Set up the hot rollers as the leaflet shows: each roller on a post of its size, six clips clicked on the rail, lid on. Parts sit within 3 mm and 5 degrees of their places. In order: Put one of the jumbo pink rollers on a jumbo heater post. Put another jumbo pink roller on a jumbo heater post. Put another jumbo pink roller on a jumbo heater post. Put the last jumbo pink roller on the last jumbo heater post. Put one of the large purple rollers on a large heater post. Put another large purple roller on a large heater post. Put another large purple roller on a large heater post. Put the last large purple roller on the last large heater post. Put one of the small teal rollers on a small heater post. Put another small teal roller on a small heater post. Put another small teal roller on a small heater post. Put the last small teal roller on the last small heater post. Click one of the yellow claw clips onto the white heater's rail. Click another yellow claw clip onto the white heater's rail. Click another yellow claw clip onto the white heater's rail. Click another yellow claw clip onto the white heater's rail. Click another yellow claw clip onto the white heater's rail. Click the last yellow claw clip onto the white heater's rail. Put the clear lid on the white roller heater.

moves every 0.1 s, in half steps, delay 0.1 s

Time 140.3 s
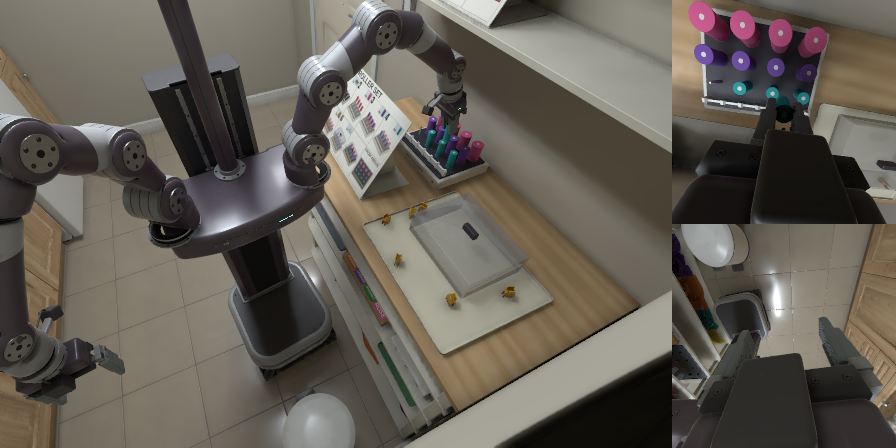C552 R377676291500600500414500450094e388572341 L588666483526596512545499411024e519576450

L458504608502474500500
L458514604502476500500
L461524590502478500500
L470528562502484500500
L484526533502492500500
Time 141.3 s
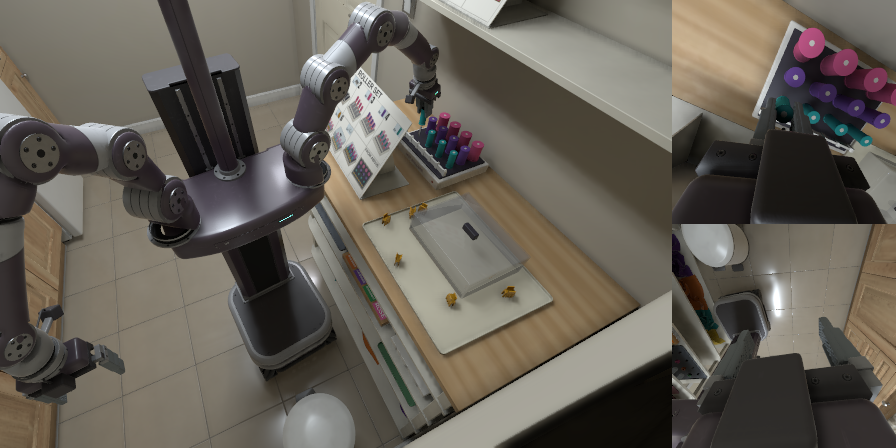C552 R377676292500600500414500450094e388571341 L577674511522596519564500423024e518582462

hold
hold
hold
L498498496
hold
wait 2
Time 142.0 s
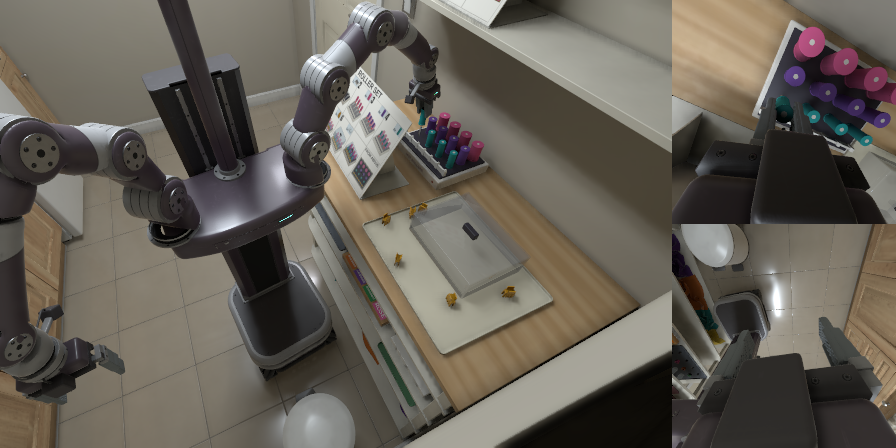C552 R377676292500600500414500450094e388571341 L577674511522596519564500423024e518582462

L500508500
L500518500
L500526498
L500530498
L500540500
L500546500
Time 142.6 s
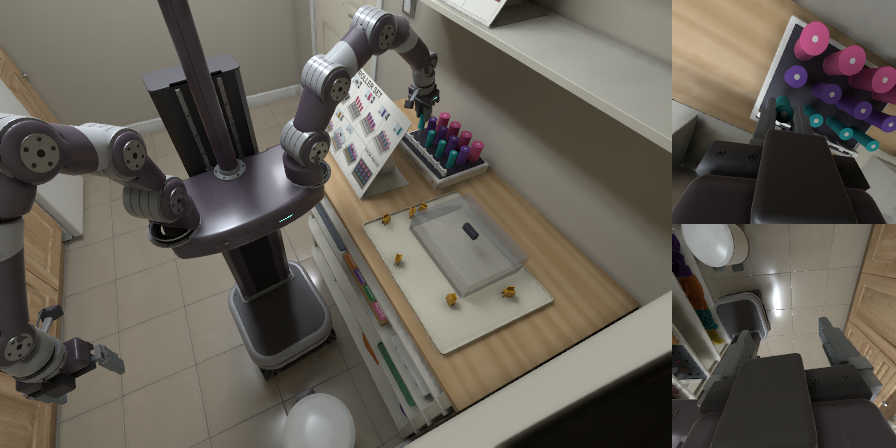C552 R377676292500600500414500450094e388572341 L577680511522596519564500423024e521585464

L500540500
L498528498
L498514498
hold
hold
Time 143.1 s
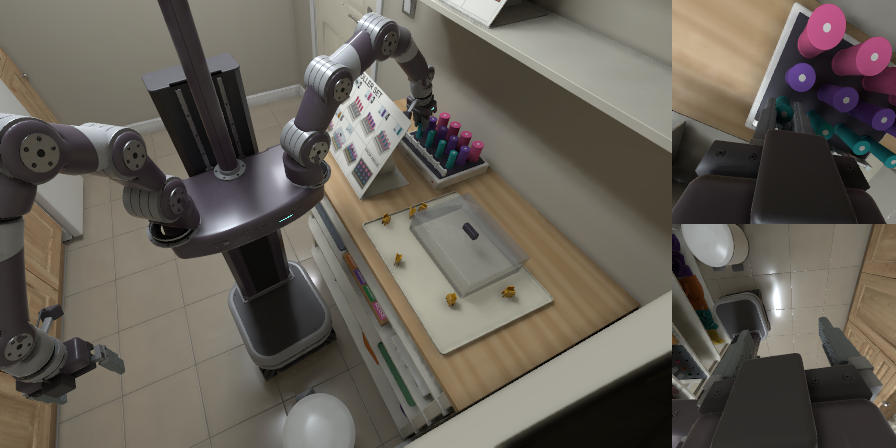C552 R377676292500600500414500450094e388571341 L577688511523596519564500423024e522589465

L500502498498500500511
hold
L500498500500500500500
hold
L498486500
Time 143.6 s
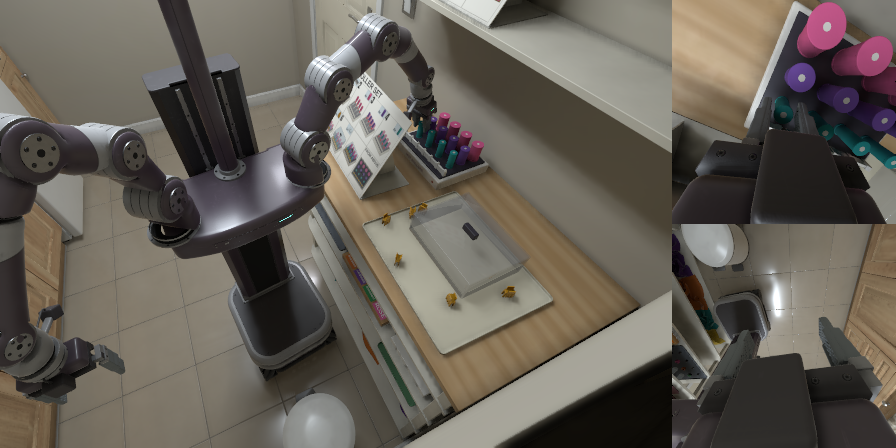C552 R377676292500600500414500450094e388572341 L577688511522596519564500423035e522589465

L498468500
L502446494500502500500
L511428483500508502500
L524434463498516504489
L544458440496528506500
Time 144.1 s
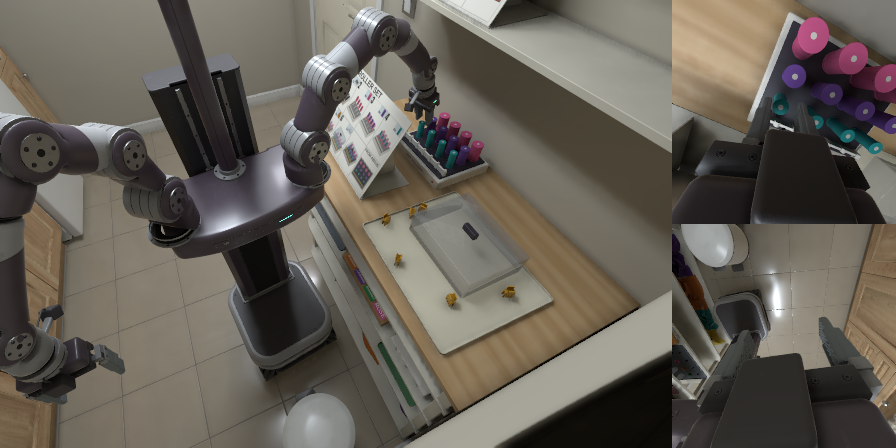C552 R377676292500600500414500450094e388571341 L579676509523596518561500421035e520583461

L552486425496534508500
L553498415496536508500
L545500410496538508500
L537498408496538506500
L530498404496538508500
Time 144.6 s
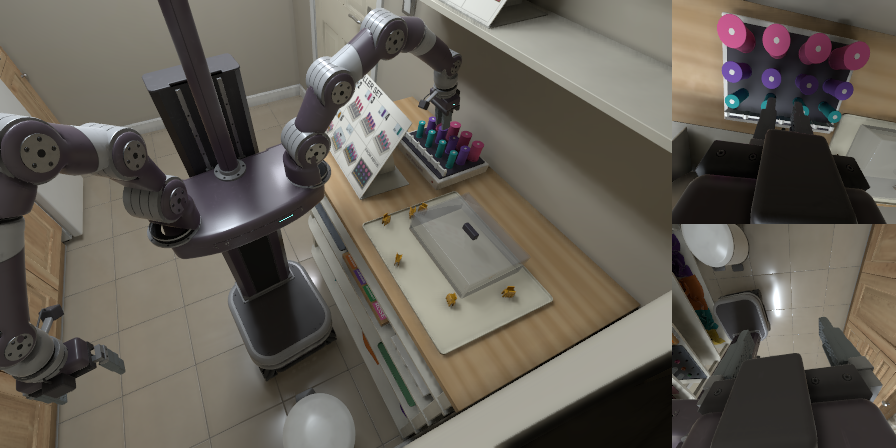C552 R377676292500600500414500450094e388571341 L591673488520598508534501406024e526583453

L520498401498538508500
L510500402498538508500
L498500400498538508500
L484498401498538508500
L472498404500538508500
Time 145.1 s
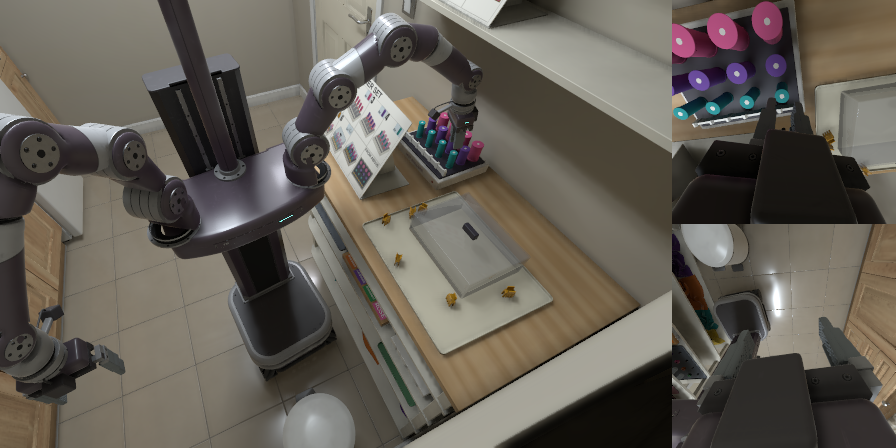C552 R377676291500600500414500450094e388571341 L595673465515599501504501400024e529582445

L459500407500538508500
L451500413499538510500
L443502419501538510500
L436508424502538508500
L432524428502536508500
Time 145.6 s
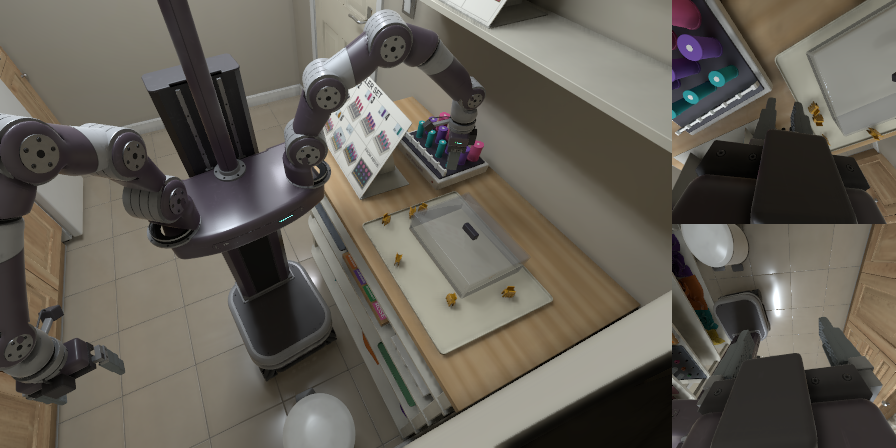C552 R377676291500600500414499450094e388571341 L584674441507600499470501405024e524576434

L432544436502534508500
L441566450502528508500
L456584465502522506500
L473580480500512504500
L488558491500506500500
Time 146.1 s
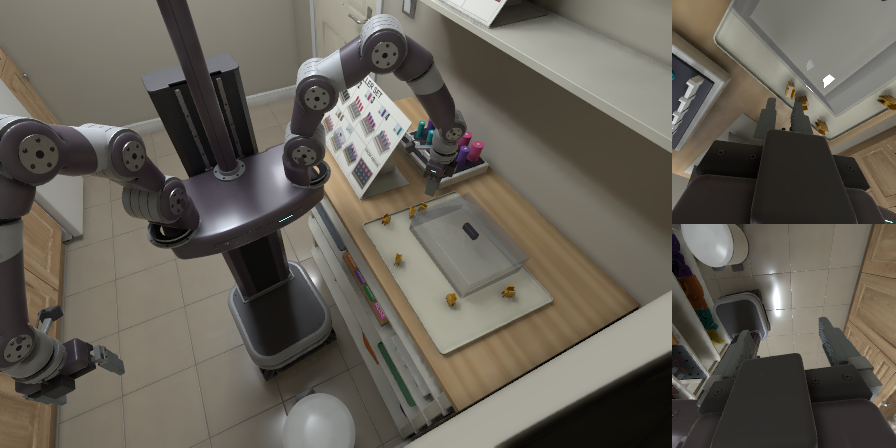C552 R377676291500600500414500450094e388571341 L568690426500600500444500417024e524579426

L496532500
L496514502
L498504502
hold
hold
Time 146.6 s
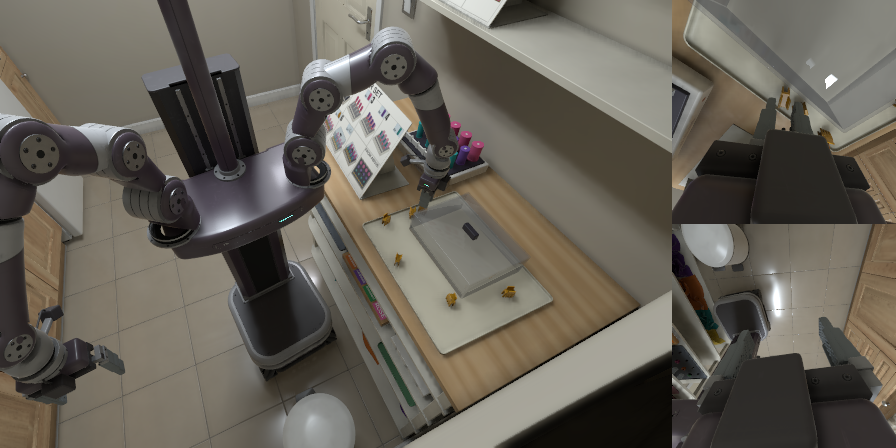C552 R377676291500600500414500450094e388571341 L567696425500600500442500418024e526582426

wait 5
L498500502500502500500
L496504504500504500500
L496520504500504500500
L498532502
L500532500
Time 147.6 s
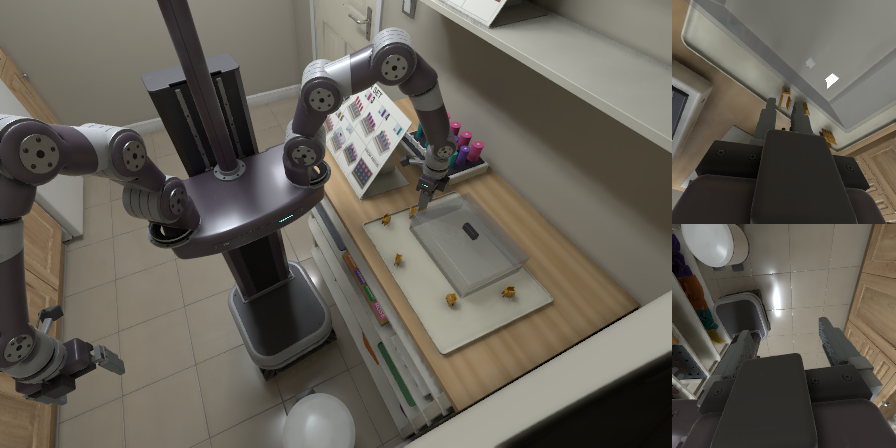C552 R377676291500600500414500450094e388572341 L567699426500600500441500419024e529584426

L500522500
L498510502
L498502502
hold
L498498500500500500476
